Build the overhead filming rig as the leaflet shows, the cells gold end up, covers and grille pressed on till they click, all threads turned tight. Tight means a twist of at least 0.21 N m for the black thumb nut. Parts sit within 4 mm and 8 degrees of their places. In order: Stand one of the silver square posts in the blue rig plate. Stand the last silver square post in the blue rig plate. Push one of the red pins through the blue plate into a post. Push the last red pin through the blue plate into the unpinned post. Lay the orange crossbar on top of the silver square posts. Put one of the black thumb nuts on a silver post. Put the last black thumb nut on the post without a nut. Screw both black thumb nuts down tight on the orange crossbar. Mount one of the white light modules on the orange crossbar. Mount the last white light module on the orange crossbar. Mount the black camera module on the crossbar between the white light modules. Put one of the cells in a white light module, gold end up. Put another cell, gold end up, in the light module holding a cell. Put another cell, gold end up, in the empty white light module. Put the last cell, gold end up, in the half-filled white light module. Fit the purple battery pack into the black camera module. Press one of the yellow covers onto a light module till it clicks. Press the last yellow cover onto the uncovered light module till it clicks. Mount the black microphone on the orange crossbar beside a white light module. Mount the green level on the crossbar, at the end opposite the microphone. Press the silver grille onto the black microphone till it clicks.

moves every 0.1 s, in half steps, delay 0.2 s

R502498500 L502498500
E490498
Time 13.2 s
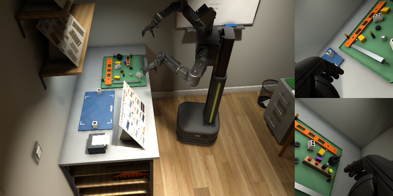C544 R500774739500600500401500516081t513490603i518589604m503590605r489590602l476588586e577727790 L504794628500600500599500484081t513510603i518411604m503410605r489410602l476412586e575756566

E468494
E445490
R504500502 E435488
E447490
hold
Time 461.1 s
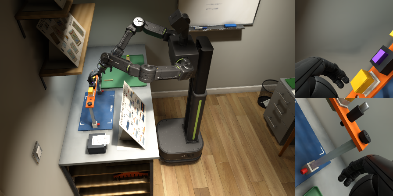C544 R416799641493598520404499471037t513515605i520564606m506565606r491534555l482533550e481726697 L410761562500596473600502508039t512487604i520435606m506435606r491466555l482467550e498722535

R482560521
R489536511
R496518506
hold
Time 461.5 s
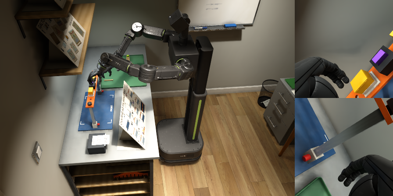C544 R412813646493597523404500471037t513515605i520564606m506565606r491534555l482533550e479736697 L410762562500596473600502508039t512487604i520435606m506435606r491466555l482467550e498722535

hold
hold
hold
hold
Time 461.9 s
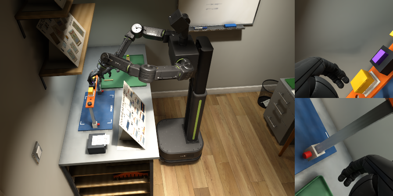C544 R411816646492597524404500471037t513515605i520564606m506565606r491534555l482533550e479738696 L410762562500596473600502508039t512487604i520435606m506435606r491466555l482467550e498722535

R502498498
R500498498
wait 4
B500499496
B499494486
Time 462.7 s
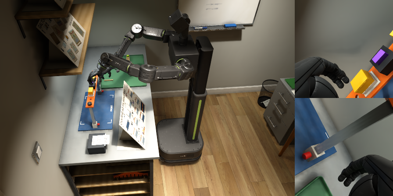C544 R411816646492597524404500471037t513515605i520564606m506565606r491534555l482533550e479738696 L410762562500596473600502508039t512487604i520435606m506435606r491466555l482467550e498722535

B497488471
B495481456
B494476443
B493472434
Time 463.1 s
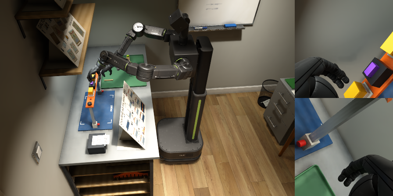C544 R413816658494597525403500476037t513515605i520564606m506565606r491534555l482533550e482738702 L407762574498597474600502502039t512487604i520435606m506435606r491466555l482467550e495722541

B492470428
B491470425
B491470426
B492472431
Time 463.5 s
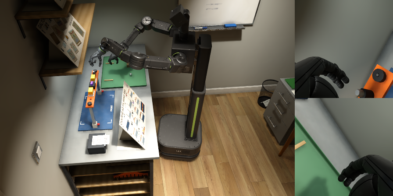C544 R425816701499597525400500496037t513515605i520564606m506565606r491534555l482533550e500738729 L403762621493596474598502483039t512487604i520435606m506435606r491466555l482467550e483722568

L504498499 B494475440
B495480451
B497485465
B498492480
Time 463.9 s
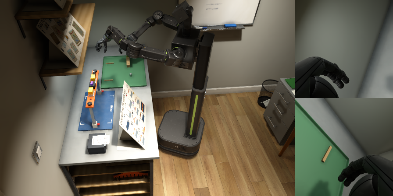C544 R445816740503597524401499515037t513515605i520564606m506565606r491534555l482533550e525738754 L408761665488596476593502464039t512487604i520435606m506435606r491466555l482467550e476722599

hold
hold
hold
hold
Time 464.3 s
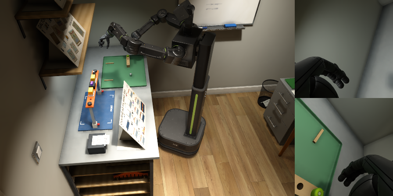C544 R451816749504597524402499520037t513515605i520564606m506565606r491534555l482533550e534738761 L410761676487596476591502460039t512487604i520435606m506435606r491466555l482467550e475722610

hold
hold
hold
hold
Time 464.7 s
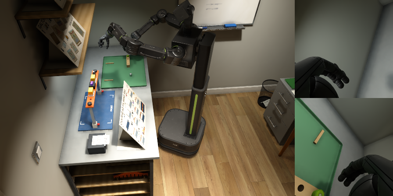C544 R451816749504597524402500520037t513515605i520564606m506565606r491534555l482533550e534738761 L410762676487596477591502460039t512487604i520435606m506435606r491466555l482467550e475722610

R494516496 L520522500502500499500t500499500
R488534497 L539548505505500498500
R488548497 L563578509509500496500
R492548501e488552492 L579596511510500493500
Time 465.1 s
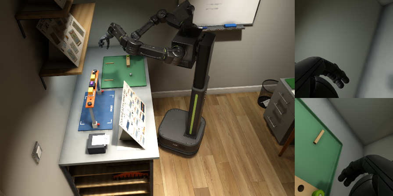C544 R450817749504597524402500520037t513515605i520564606m506565606r491534555l482533550e534738761 L411763676487596477591503460039t512487604i520435606m506435606r491466555l482467550e475722610

R497542503e496548495 L592606514512500493500e494526481
R502534505500500500500 L599610516512502493500e493538479
R502520505 L600610515514502492500e492544482
R503510503 L602612514514502492500e491550489
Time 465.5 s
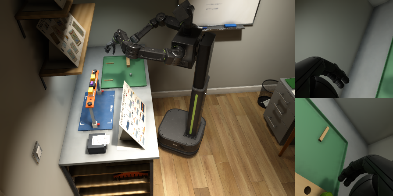C544 R448824749505597524402500520037t513515605i520564606m506565606r491534555l482533550e532745759 L423778678490598482592502460039t512486604i520435606m506435606r491466555l482467550e474726605

L600612513513500490500
L598614514513500490500
L596616515514500492500
L592618514514500492500
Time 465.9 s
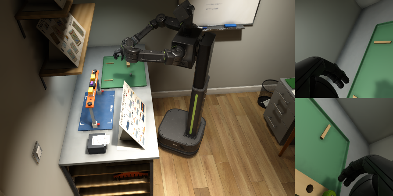C544 R448826749505597524402500520037t513515605i520564606m506565606r491534555l482533550e532747759 L439796681494599489591502459039t512486604i520435606m506435606r491466555l482467550e473733602

L584618513512500493500e494568516
L575614511510500493500e496566517
L556604508508500494500e499564518
L539592505507500497500e501556517
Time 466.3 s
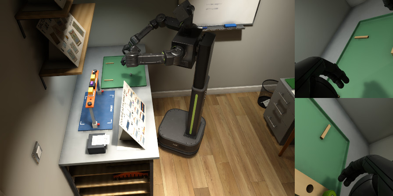C544 R448827749505597524402500520037t513515605i520564606m506565606r491534555l482533550e532748759 L452815683498600496591501460039t512486604i520435606m506435606r491466555l482467550e472744603

L522574501e502546510
L511558500
L506536499
hold
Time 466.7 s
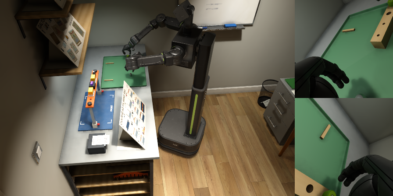C544 R448826750505597524402500520037t513515605i520564606m506565606r491534555l482533550e532747759 L458830684500600500591500460039t512486604i520435606m506435606r491466555l482467550e472753606

L502504499
hold
hold
hold
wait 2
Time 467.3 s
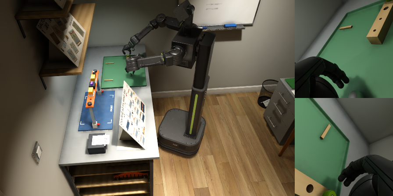C544 R448826750505597524402500520037t513515605i520564606m506565606r491534555l482533550e532747759 L459833684500600500591500460039t512486604i520435606m506435606r491466555l482467550e472756607

hold
R503510503 L499510498500502500500
R504520505 L501522497
R505530507 L502530499
R503530507t500504500i499496500m499496500 L502532499t500497500i500504500m500504500
R505528507t500506500i499494500m499494500 L502528499t500495500i500506500m500506500
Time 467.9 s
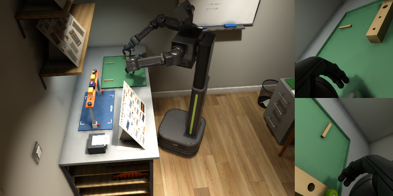C544 R449828750505597524402500520037t513515605i520564606m506565606r491534555l482533550e532748759 L458835684500600500591500459039t512486604i520435606m506435606r491466555l482467550e472756607

R504520505i500494500m500494500 L502522499500500500500t500495500i500506500m500506500
R503512503t500505500i500494500m500494500 L502514499t500496500i500507500m500506500
R503508501t500505500i500494500m500494500 L502508499t500496500i500507500m500506500
R503504501t500505500i500493500m500494500 Lt500496500i500507500m500506500
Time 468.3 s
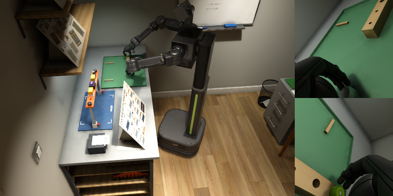C544 R449833751505597524402500520025t513520605i520558606m505558606r491534555l482533550e532751759 L458839684500600500591500459028t512482605i520441606m506441606r491466555l482467550e472760607

R503502501t500501500i500493500m500494500 L502502499t500495500i500507500m500506500
Rt500505499i500497499m500498499 Lt500498500i500504499m500506499
Rt501511497i499496498m500496498r500500498l500500499 Lm500502499
Rt501517495i499494497m500495497l500500498 Lt501492498i499505498m499503498r500500499l500500499
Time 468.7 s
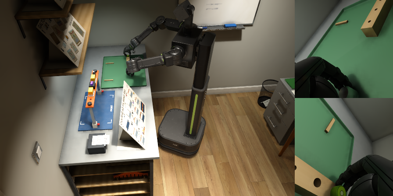C544 R449833751505597524402500520019t513521605i520553607m505553606r491534555l482533550e532752758 L458840684500600500591500459018t512479605i520448606m506448606r491466555l482467550e473760608

Rm500494497r500500498l501500498 Lt502486496i499507498m499504498r500500497l501500498
Rt501514496i499493498r500500498l501500498 Lt502484496i499508498m499506498
Rr500500498l501500498 Ll501500498
R502492499r500500498l500500498 L502490499i498509497r500500498l501500498
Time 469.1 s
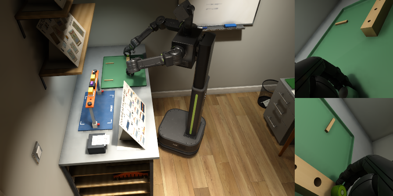C544 R449834751505597524402500520017t513524605i521553605m505554605r491534553l482533548e532752758 L459840684500600500591500459016t512478604i520448606m505449605r491466554l482467549e473760608

R502478499 L502478499r500500498
R502462499t502514496r500500498l500500498 L503458501500502500500t501486496r500500498l500500498e495470493
R504452498 L501440502500504500500e494458492
R504442500 L501418502500508500500r500500498l500500498e494446487
